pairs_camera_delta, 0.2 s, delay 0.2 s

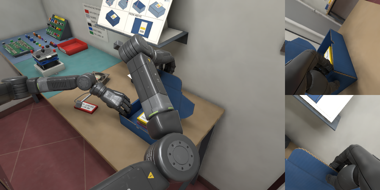R 73 -88 698, 21 60 77, 62 -69 37, 0, tips 15 37 124, 21 51 125, 4 52 124, -13 52 122, -28 54 109. L -85 85 824, 45 58 67, -74 -17 65, 6, tips 15 -34 124, 22 -54 125, 4 -57 125, -12 -60 122, -27 -52 109. Base. Camera 643, -3 -77 -64

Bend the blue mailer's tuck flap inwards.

R: position x=-1 y=+3 z=-1 rotation rx=+4.3 ry=+2.5 rz=-2.8 thumb thumb_x=+1 thumb_y=+13 thumb_z=-4 index index_x=+0 index_y=-5 index_z=-2 middle middle_x=+0 middle_y=-2 middle_z=-1 ring ring_x=+1 ring_y=-2 ring_z=+0 little little_x=+0 little_y=-3 little_z=-1 | L: position x=+0 y=+0 z=-1 rotation rx=-0.1 ry=+0.0 rz=-0.1 grip=-6 thumb thumb_x=+1 thumb_y=-14 thumb_z=-5 index index_x=-1 index_y=+7 index_z=-3 middle middle_x=-1 middle_y=+4 middle_z=-2 ring ring_x=+0 ring_y=+2 ring_z=-1 little little_x=+0 little_y=+0 little_z=+0 | base forward=+0 left=+0 turn_left=+0.0
